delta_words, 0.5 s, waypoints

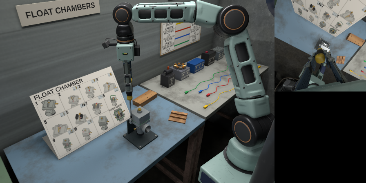R -46 418 749, 2 100 0, 4 0 100, 31. Base. Camera 719, -1 52 86, 100 3 0

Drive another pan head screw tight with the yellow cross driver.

R left 2 near 1 tipnear 1 ccw 66 close 9
